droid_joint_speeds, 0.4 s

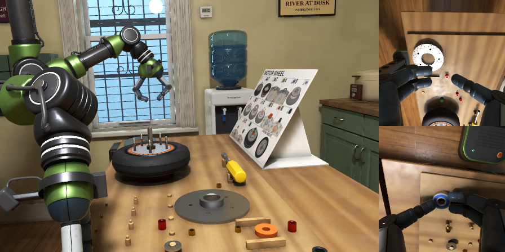R joints 25 -14 103 -33 -66 -121, 359 -409 22, 0 0 -100, -23 97 0, 19, tips 0 -18 129, 12 18 131, -12 18 131. L joints 26 -6 121 19 -80 152, 443 361 169, 0 0 -100, 100 -7 0, 30, tips 0 24 129, 12 -23 131, -12 -23 131. Torso joints 777. Base. Camera 486 -800 284, 7 98 -18, 100 -8 -4

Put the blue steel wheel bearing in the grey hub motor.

[-0.46, -0.08, 0.34, -0.06, -0.39, 0.12, 0.97, 0.000, 0.000, 0.000, 0.000, 0.000, 0.000, 0.000, 0.000, 0.000, 0.00, 0.00, 0.00, 0.00, 0.00, 0.00, 0.76, 0.000, 0.000, 0.000, 0.000, 0.000, 0.000, 0.000, 0.000, 0.000, 0.000, 0.000, 0.000, 0.000]
